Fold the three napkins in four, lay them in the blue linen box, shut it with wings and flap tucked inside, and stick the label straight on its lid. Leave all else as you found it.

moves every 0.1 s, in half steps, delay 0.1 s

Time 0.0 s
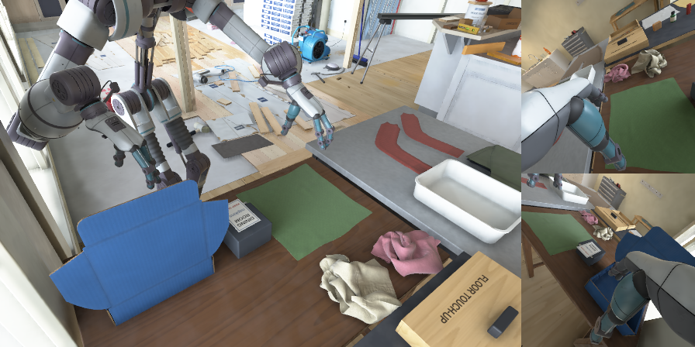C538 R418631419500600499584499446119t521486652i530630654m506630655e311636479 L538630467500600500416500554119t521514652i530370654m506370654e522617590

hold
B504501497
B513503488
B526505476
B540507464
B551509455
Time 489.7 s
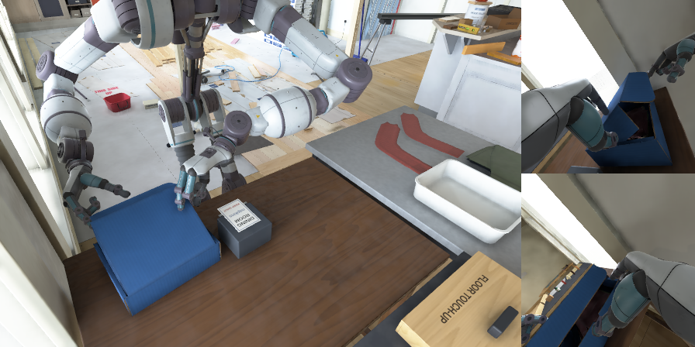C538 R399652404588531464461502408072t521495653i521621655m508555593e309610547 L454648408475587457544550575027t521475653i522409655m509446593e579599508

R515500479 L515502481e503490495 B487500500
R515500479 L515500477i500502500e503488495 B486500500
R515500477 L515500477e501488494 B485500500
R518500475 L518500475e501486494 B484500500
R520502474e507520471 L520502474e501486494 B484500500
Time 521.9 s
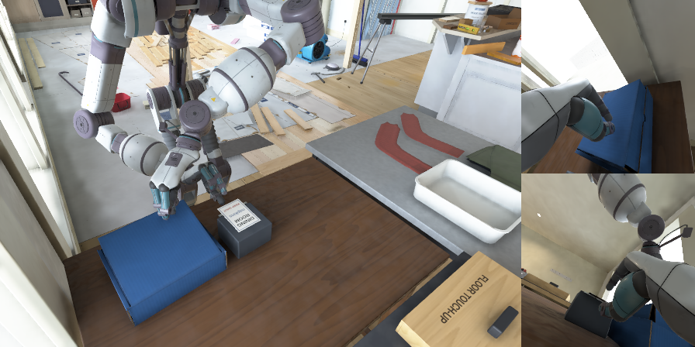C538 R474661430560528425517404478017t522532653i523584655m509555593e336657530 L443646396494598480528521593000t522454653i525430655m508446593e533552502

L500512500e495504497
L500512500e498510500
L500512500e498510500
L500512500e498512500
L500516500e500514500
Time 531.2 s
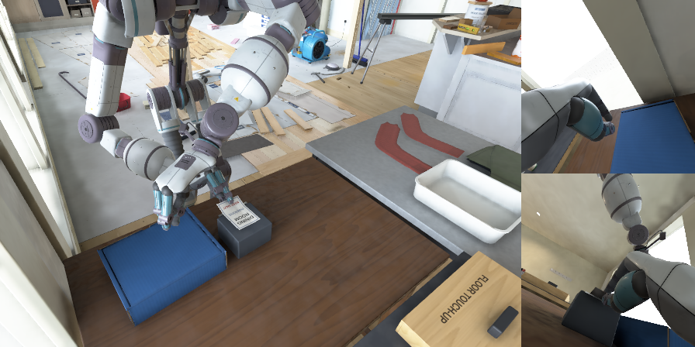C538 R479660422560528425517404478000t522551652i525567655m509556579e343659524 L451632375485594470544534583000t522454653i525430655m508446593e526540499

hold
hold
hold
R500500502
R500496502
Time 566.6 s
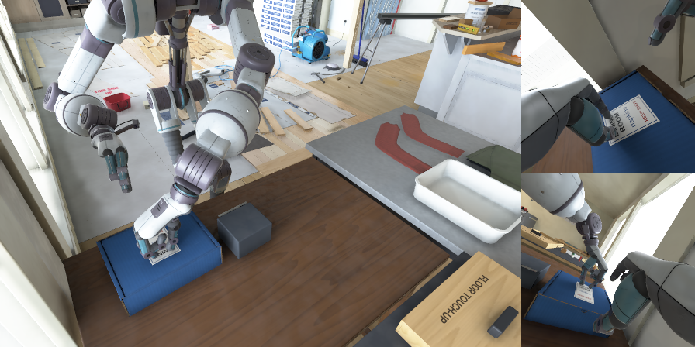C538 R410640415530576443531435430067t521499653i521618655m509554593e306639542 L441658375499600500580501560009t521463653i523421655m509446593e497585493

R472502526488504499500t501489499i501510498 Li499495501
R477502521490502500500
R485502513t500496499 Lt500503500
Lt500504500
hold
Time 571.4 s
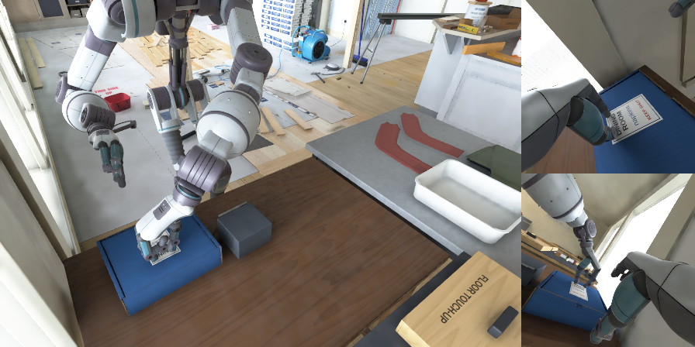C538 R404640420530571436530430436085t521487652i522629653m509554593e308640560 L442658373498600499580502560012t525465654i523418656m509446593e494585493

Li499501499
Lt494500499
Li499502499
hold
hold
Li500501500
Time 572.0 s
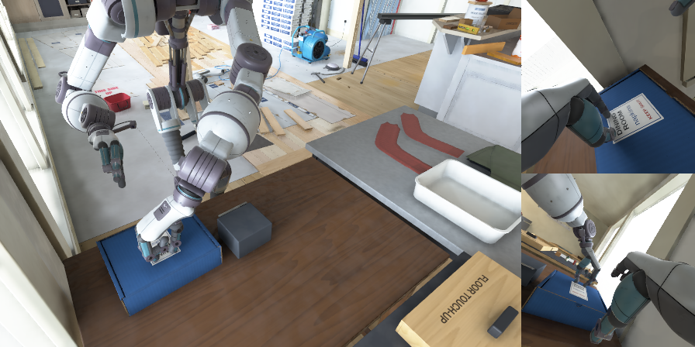C538 R404640420530571436530430435085t521487652i522629653m509554593e308640560 L443658373498600499580502560011t520464653i523420655m509446593e494585493

Lt498500501
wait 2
Lt499501500
hold
L502510498
Lt499502500
hold
Li500499500
hold
Lt500502500
hold
L499508504t500502501
L496508509
L493508513
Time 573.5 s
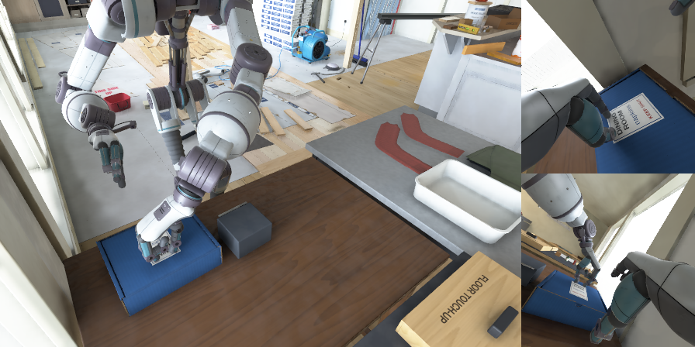C538 R404640420530571436530430435085t521487652i522629653m509554593e308640560 L443658373498600499580502560011t520464653i523420655m509446593e495585493

L493508515t502502501
L493508515t504502501
L493508515
L491506514t505502501
L491508514
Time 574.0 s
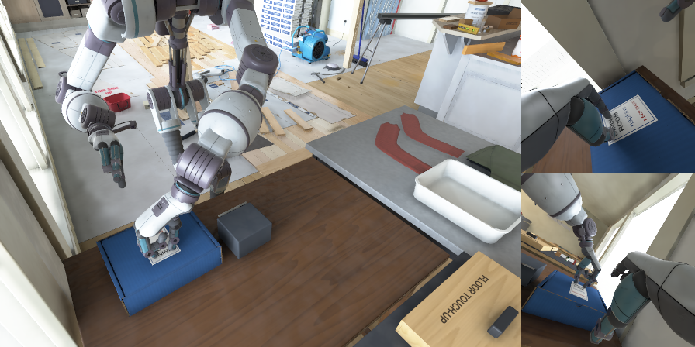C538 R404640420530571436530430435085t521487652i522629653m509554593e308640559 L441658376499600499580502560011t519464653i523420655m509446593e500586494

L493508515
L491506514t504502500
L491508514
L491506514
L493506515
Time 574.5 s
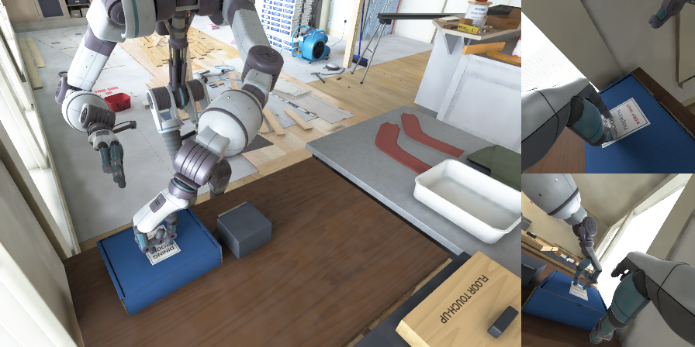C538 R404640420530571436530430435085t521487652i522629653m509554593e308640560 L439658379499600499580502560012t522465653i523420655m509446593e503587496

L493506513t502500500
L491506512
L493506513t501500500
L494506509
hold
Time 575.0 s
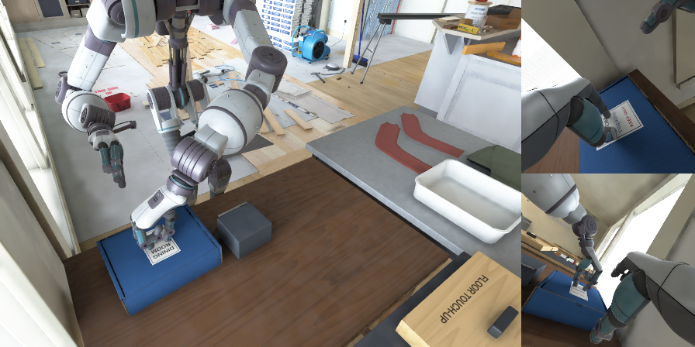C538 R404640420530571436530430435085t521487652i522629653m509554593e308640559 L437658382499600499580502560011t523465653i523420655m509446593e507588497

L500506502t500500501
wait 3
L502510500t500500499
L500514500
hold
L500514500
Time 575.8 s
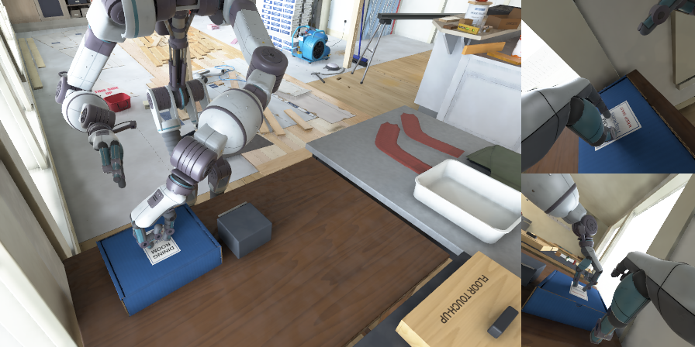C538 R404640420530571436530430435085t521487652i522629653m509554593e308640560 L436658383498600499580502560011t522464653i523420655m509446593e507588497

hold
hold
L502516500
hold
Lt499499501
hold
hold
Lt499499500
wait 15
L500514500t499500500
L497512503
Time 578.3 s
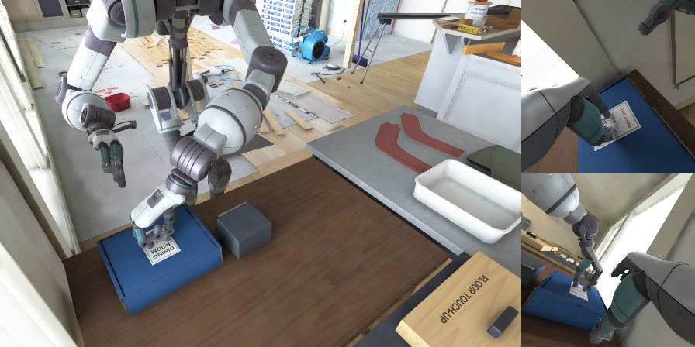C538 R404640420530571436530430435085t521487652i522629653m509554593e308640560 L436658383499600499580501560010t521464653i523420655m509446593e507588497

L494510509i499500500
L491510512t501500500
L491508514
L490508516500500502500t504500500
L488508516t504501500
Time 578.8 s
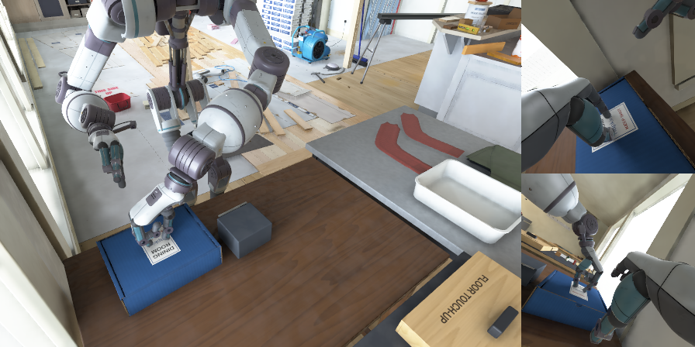C538 R404640420530571436530430435085t521487652i522629653m509554593e308640559 L435658385499600499580502560010t519463653i523420655m509446593e509588498

L488508516500498502500t504501500
L489506514
L491508514500500502500t503501501
L491508514
L490508516t502501501
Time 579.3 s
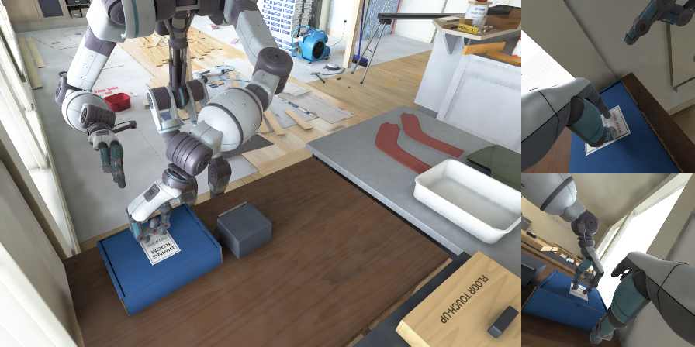C538 R404640420530571436530430435085t521487652i522629653m509554593e308640559 L432659388498600498580503560010t522464653i523420655m509446593e512590499

L488508516i499500500
L488508516i500500501
L491508514t502502501i500501500
L493508511i500500499
Lt501502500i500500499
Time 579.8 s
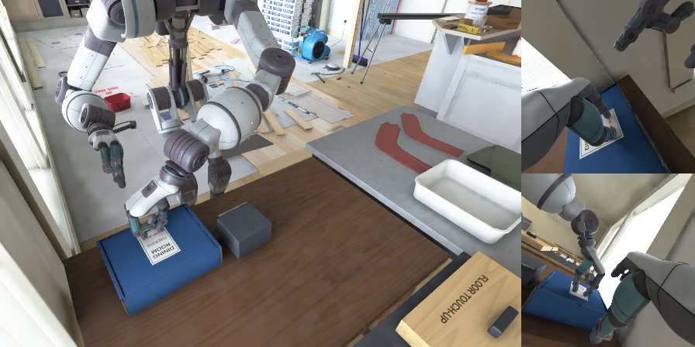C538 R404640420530571436530430435085t521487652i522629653m509554593e308640559 L430659392498600498580503560010t522464653i523420656m509446593e514590500

hold
hold
L500508502
hold
L500510502
L500512502
Lt502502501
L500514502
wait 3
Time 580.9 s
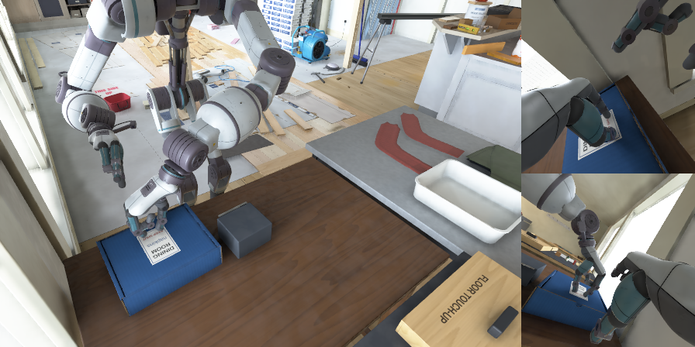C538 R404640420530571436530430435085t521487652i522629653m509554593e308640560 L429659392498600499580503560011t521464653i523420654m509446593e513590500

L502516502498500502500
L502514500
L500514500502498498500
L498514500505498495500
L496514499506500493500
L496514499503500495500
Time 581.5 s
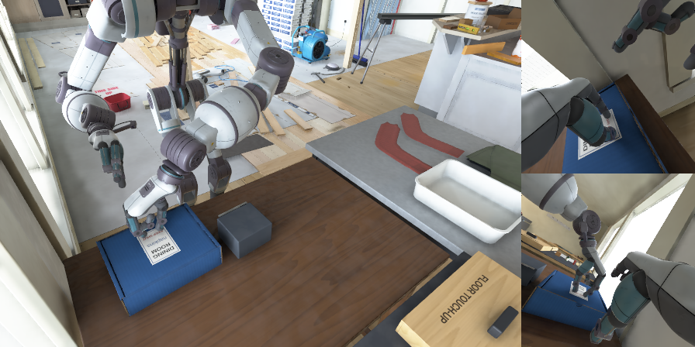C538 R404640420530571436530430435085t521487652i522629653m509554593e308640560 L429659392500600500580500560011t521464653i523420654m509446593e512589500

L498514500504500493500i500499501
L500514500506500493500t501500500
Lt500499500i500497502
Lt499498499
Li499496501
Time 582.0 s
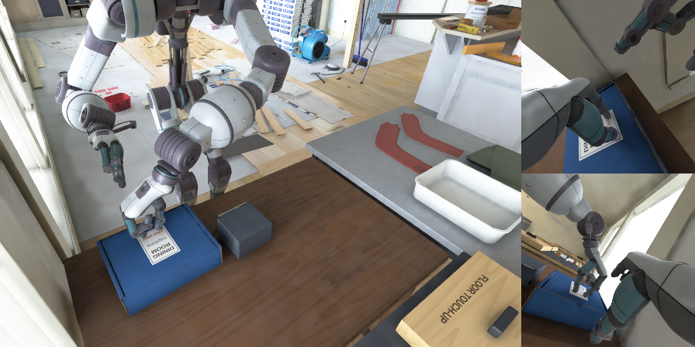C538 R404640420530571436530430435085t521487652i522629653m509554593e308640560 L429659392503600502580496560011t523465654i524423655m509446593e509588498

L502516502t498499500i499495501
Lt499500500i499494501
hold
Li499494501
Li499493501
hold
L502514502i499493501
Li499493502
Li499493502
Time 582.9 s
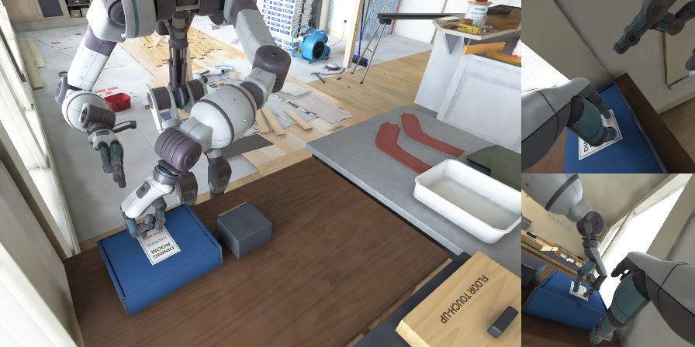C538 R404640420530571436530430435085t521487652i522629653m509554593e308640560 L429659392503600502580496560010t522464653i523421654m509446593e510588498

L500514500i499493502
hold
Li499492501
hold
hold
Li499491502
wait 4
Li499491502
hold
L503512495i499490502
L507510489
L510510484i498490501
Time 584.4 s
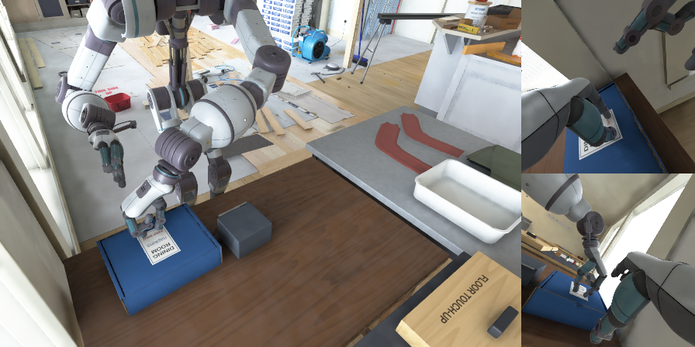C538 R404640420530571436530430435085t521487652i522629653m509554593e308640560 L429658392503600503580496560010t522464653i524421655m509446593e510588498

L510510484
L512510484501500496500
L514508485i498494501
L514508483i498495501
L514510483503498497500i499497501
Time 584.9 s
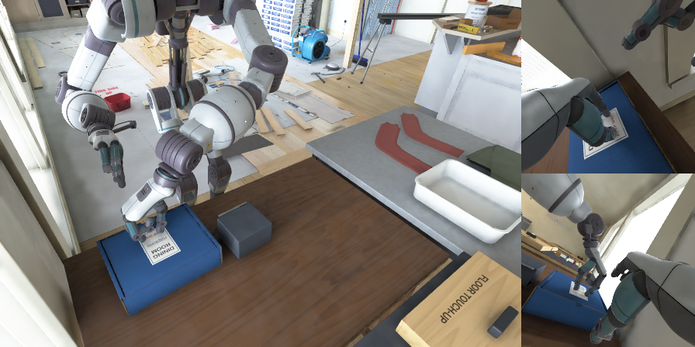C538 R404640420530571436530430435085t521487652i522629653m509554593e308640560 L431658389504600503580495560013t522464653i523415655m509446593e507587497

L514510485i499499500
L514510485i499500500
L514510485501500496500i499501500
L514508485i499501500
L516508483i500501500
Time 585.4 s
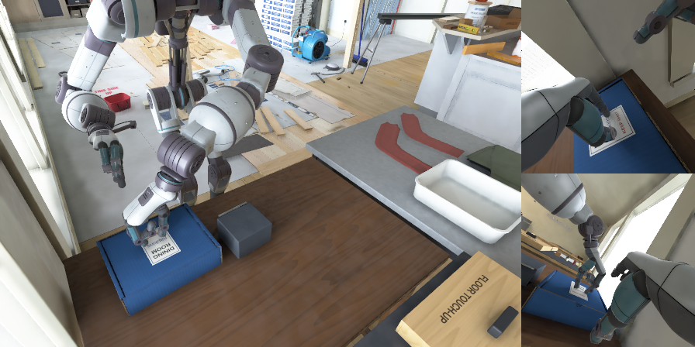C538 R404640420530571436530430435085t521487652i522629653m509554593e308640560 L433658385504600504580494560012t522464653i523416655m509446593e503587495

L516508485i500501500
L510508490i500501500
Li499501500
hold
hold
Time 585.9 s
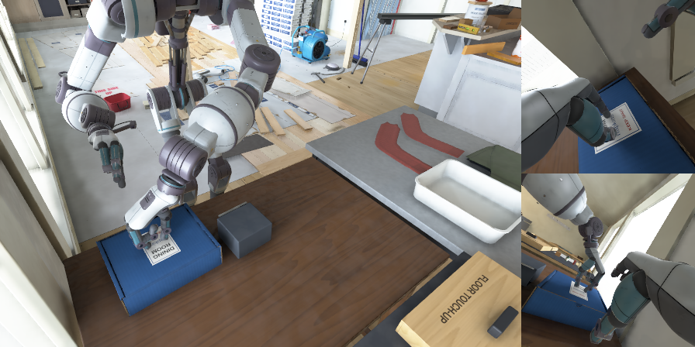C538 R404640420530571436530430435085t521487652i522629653m509554593e308640559 L435658383505600504580494560011t522464653i523419655m509446593e501586495

Li499501500
L504510499
L504512499
L506514499
hold
Li499500499
L506514499
hold
L506514499
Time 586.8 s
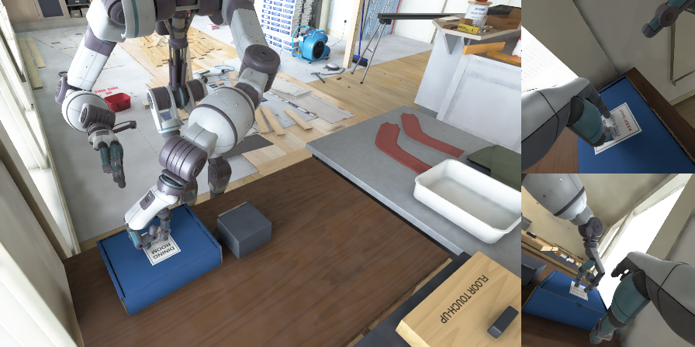C538 R404640420530571436530430435085t521487652i522629653m509554593e308640560 L435658382505600503580494560011t522464653i523420654m509446593e501586495

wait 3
L509512498
L514512491i499500501
L520510484
L522510482
L520510482
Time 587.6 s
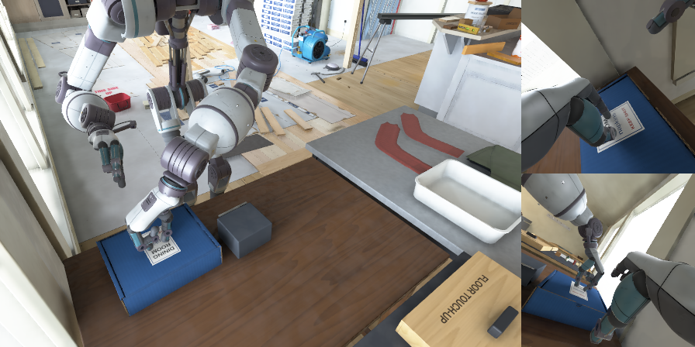C538 R404640420530571436530430435085t521487652i522629653m509554593e308640560 L436658381505600504580494560010t522464653i523422655m509446593e499586494

L518510484i499497501
L518510485i499496501
L520508486i499495501
L521508486
L521510486501500496500i499494501
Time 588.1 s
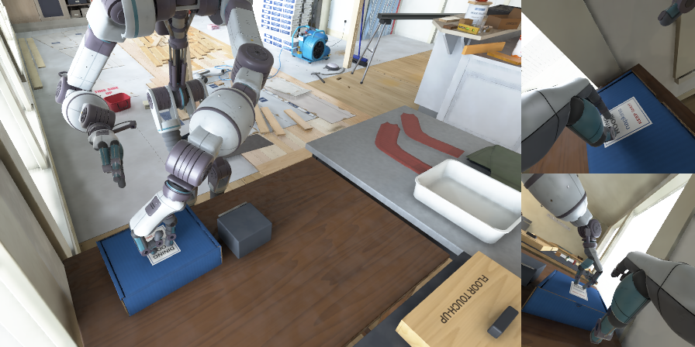C538 R404640420530571436530430435085t521487652i522629653m509554593e308640560 L440658377505600504580494560010t522464653i523422655m509446593e495585493

L521510488
L523508491i498495500
L526508495
L522508501
L519508508
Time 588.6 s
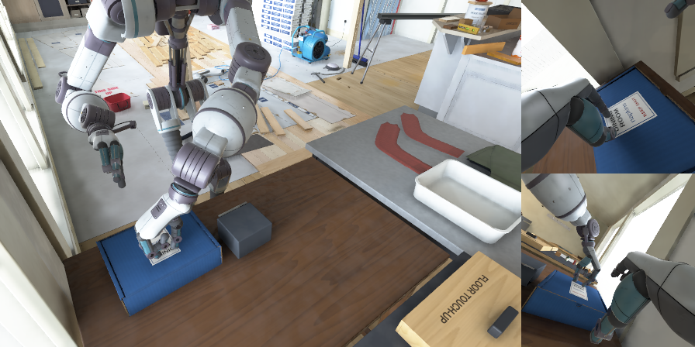C538 R404640420530571436530430435085t521487652i522629653m509554593e308640560 L444658375505600504580493559012t522464653i523417655m509446593e493584492

L513508515i499500500
L508508520i500503500
L501508521i500504500
L496508518i500505500
L495508515i500504500
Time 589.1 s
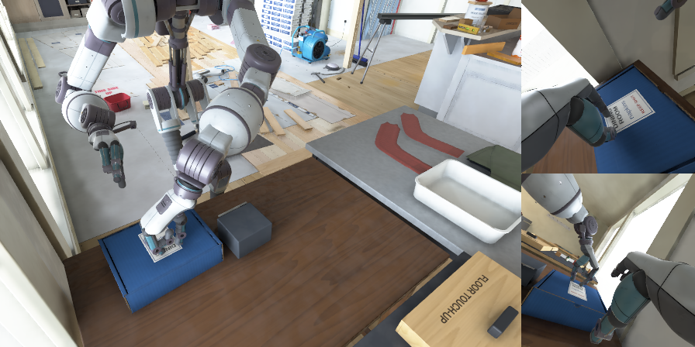C538 R404640420530571436530430435085t521487652i522629653m509554593e308640559 L445658379506600503580493560012t522464653i523417655m509446593e501586495

L491508514i500504500
L490508516502500498500
L490508516
L492508517
L490508516
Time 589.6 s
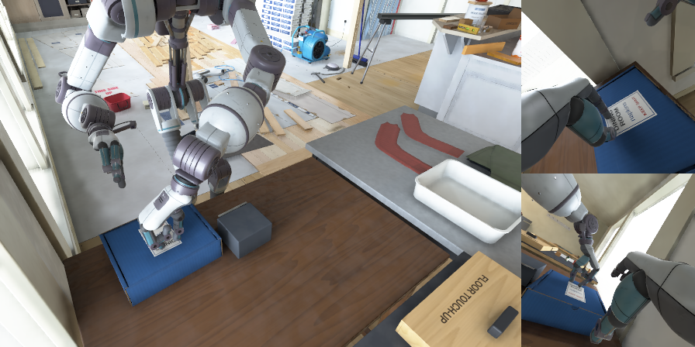C538 R404640420530571436530430435085t521487652i522629653m509554593e308640559 L443658382506600504580493560010t522464653i523422655m509446593e505587496

L490508516i499499499
L488508516
L490508516i499497500
L488506518
L488508518
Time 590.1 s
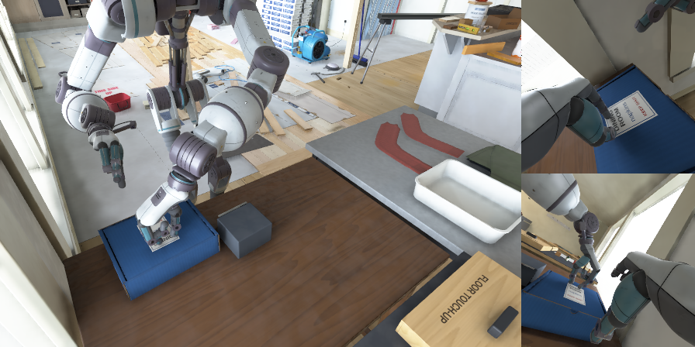C538 R404640420530571436530430435085t521487652i522629653m509554593e308640560 L441658386506600504580493560010t522464653i523422654m509446593e508588497

L488508518i499497501
L488508518i499496501
L487508520
L485510519
L487510520
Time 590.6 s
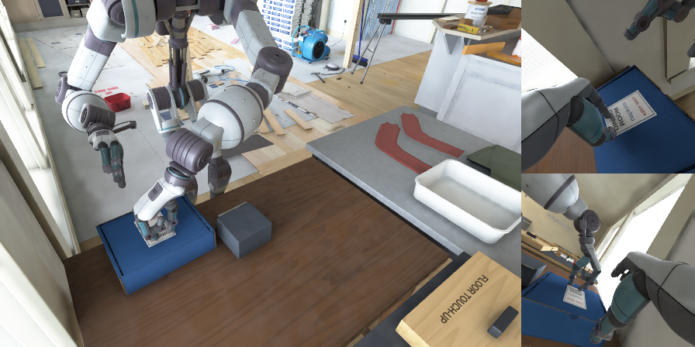C538 R404640420530571436530430435085t521487652i522629653m509554593e308640560 L438658390506600504580493560010t522464653i523420655m509446593e511589499

L485510519
L485508521
L485510521i499497500
L488510518
L493510511
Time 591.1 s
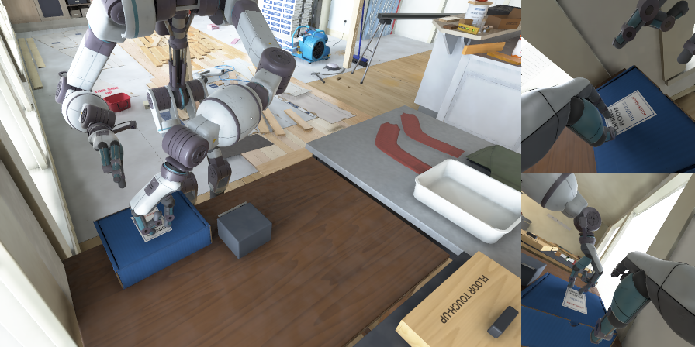C538 R404640420530571436530430435085t521487652i522629653m509554593e308640560 L434658395506600504580493560011t522464653i523420655m509446593e513590500

hold
Li499498501
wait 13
Li499498501
hold
hold
hold
L502512502
L502514502
hold
L501516504i499497500
hold
hold
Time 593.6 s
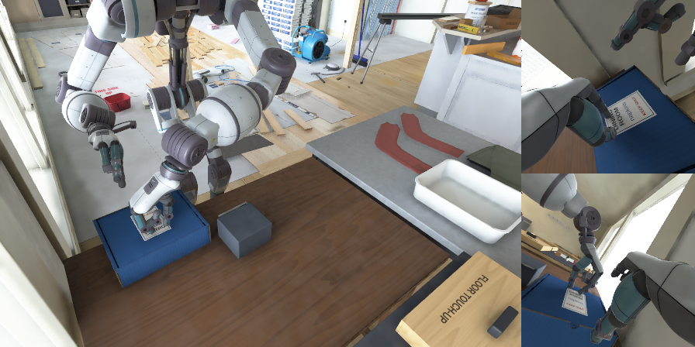C538 R404640420530571436530430435085t521487652i522629653m509554593e308640560 L434658395505600504580493560010t522464653i523420655m509446593e514590501

hold
hold
L500516502
L501516496
L504516493
L507514487502500498500
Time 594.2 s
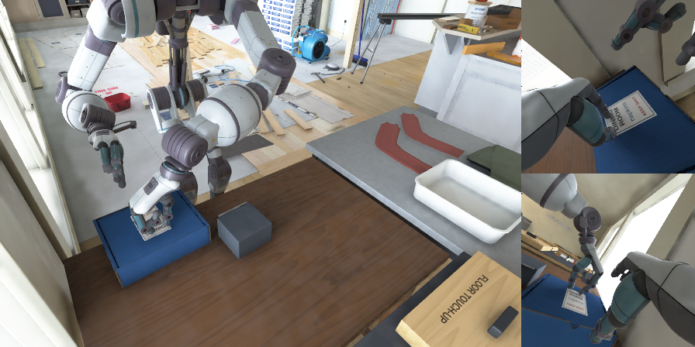C538 R404640420530571436530430435085t521487652i522629653m509554593e308640560 L433658395505600504580494560010t522464653i523421654m509446593e514590501

L508514483
L508516481
L508516483500500498500i498493502
L510514484
L508514483i498490502
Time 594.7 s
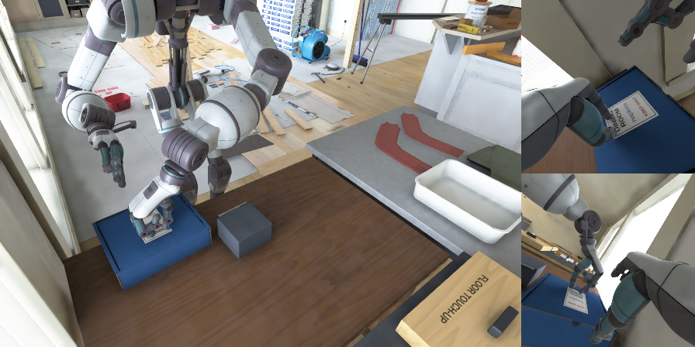C538 R404640420530571436530430436085t521487652i522629653m509554593e308640560 L434658391505600504580494560009t522464653i524424654m509446593e510590499

L508516481i498490502
L508516481500500498500i498489502
L507518487i498489502
Li498488502
Li497488502
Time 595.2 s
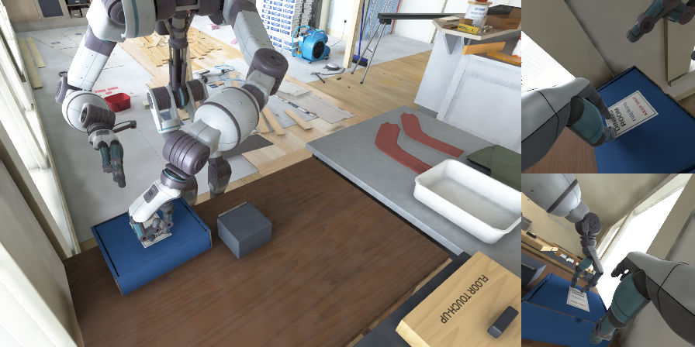C538 R404640420530571436530430436085t521487652i522629653m509554593e308640560 L435658388504600504580495559009t522464653i524423654m509446593e507590498

Li497487502
Li497486502
Li497486503
Li497485503
L503516497
Li497484502
L503516495i497484502
R499502496
Li497484502
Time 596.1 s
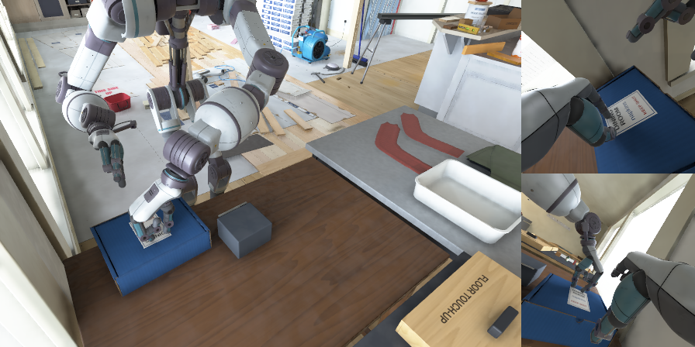C538 R404640420530571436530430436085t521487652i522629653m509554593e308640560 L435658388504600504580495559011t522464653i523420655m509446593e507590498

hold
Li497486502
L501516496
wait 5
L504514493
L505514489
L505514485
L505514485i498491500
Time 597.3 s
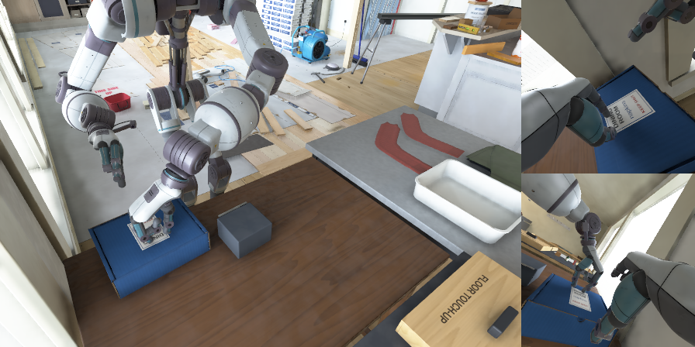C538 R404640420530571436530430436085t521487652i522629653m509554593e308640560 L435658388504600504580495559012t522464653i522416656m509446593e507590498

L506514483
L508514481i499495500
L509512479500498498500i499496500
L509512479i499498501
L509512477i499499501
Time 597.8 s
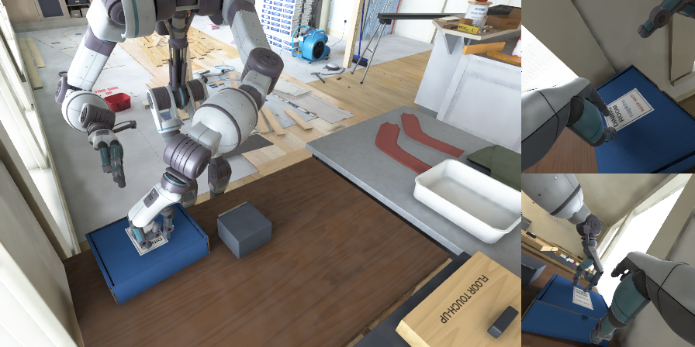C538 R404640420530571436530430435085t521487652i522629653m509554593e308640559 L436658384504600504580495560014t522464653i522413655m509446593e503589496

L510512476i499500501
L510514476i499500500
L510512476i499500500
L509512477i499500500
L511512478i499499500
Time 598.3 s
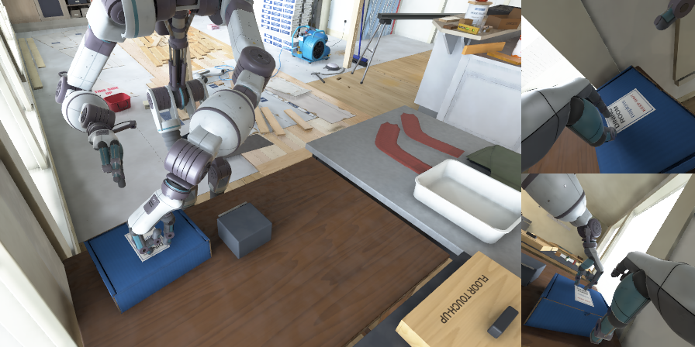C538 R404640420530571436530430435085t521487652i522629653m509554593e308640559 L438658378503600503580495560012t521464653i523418655m509446593e496588494

L509512479
L511512480
L508512481
L510512484498498498500
L505510487
